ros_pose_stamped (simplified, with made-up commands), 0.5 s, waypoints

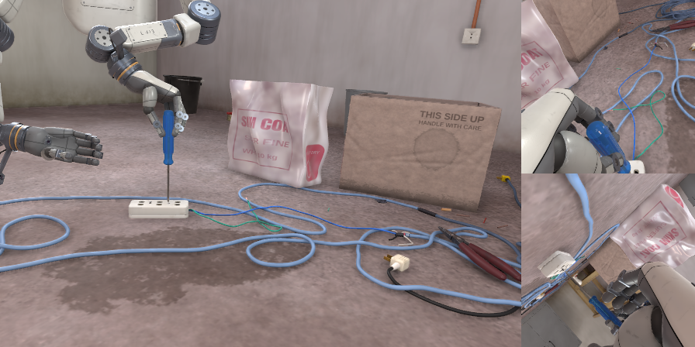R 391 -26 122, 74 67 3, -64 72 -28, 50, tips 15 14 124, 21 79 125, 4 79 125, -12 80 122, -27 82 109. L 432 159 194, 33 16 -93, 26 -96 -7, 12, tips 15 -34 123, 21 -59 126, 5 -61 125, -13 -52 122, -28 -55 109. Camera 1246 157 329, -93 25 -26, 24 97 7
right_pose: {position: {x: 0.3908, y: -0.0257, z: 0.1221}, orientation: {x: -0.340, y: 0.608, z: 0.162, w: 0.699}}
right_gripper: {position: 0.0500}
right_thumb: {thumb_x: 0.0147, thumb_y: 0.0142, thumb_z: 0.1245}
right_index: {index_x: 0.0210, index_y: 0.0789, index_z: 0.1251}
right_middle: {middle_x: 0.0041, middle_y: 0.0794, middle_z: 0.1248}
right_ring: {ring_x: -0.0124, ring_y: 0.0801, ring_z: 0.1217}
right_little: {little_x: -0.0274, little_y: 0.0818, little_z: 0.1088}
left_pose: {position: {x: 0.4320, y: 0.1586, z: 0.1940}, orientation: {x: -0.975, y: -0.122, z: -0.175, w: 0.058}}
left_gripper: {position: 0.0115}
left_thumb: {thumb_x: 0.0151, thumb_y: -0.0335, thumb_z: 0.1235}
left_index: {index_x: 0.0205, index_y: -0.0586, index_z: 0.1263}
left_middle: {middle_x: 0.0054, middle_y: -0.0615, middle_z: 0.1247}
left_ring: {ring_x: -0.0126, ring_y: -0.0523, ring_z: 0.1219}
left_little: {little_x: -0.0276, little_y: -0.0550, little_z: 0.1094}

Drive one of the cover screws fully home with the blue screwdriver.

right_pose: {position: {x: 0.3908, y: -0.0256, z: 0.1222}, orientation: {x: -0.340, y: 0.608, z: 0.162, w: 0.699}}
right_gripper: {position: 0.0499}
right_thumb: {thumb_x: 0.0148, thumb_y: 0.0140, thumb_z: 0.1247}
right_index: {index_x: 0.0210, index_y: 0.0791, index_z: 0.1251}
right_middle: {middle_x: 0.0041, middle_y: 0.0796, middle_z: 0.1248}
right_ring: {ring_x: -0.0124, ring_y: 0.0799, ring_z: 0.1217}
left_pose: {position: {x: 0.4285, y: 0.1590, z: 0.1883}, orientation: {x: -0.981, y: -0.068, z: -0.177, w: 0.048}}
left_gripper: {position: 0.0005}
left_thumb: {thumb_x: 0.0200, thumb_y: -0.0636, thumb_z: 0.1104}
left_index: {index_x: 0.0196, index_y: -0.0421, index_z: 0.1192}
left_middle: {middle_x: 0.0046, middle_y: -0.0461, middle_z: 0.1174}
left_ring: {ring_x: -0.0126, ring_y: -0.0520, ring_z: 0.1219}
left_little: {little_x: -0.0279, little_y: -0.0558, little_z: 0.1094}
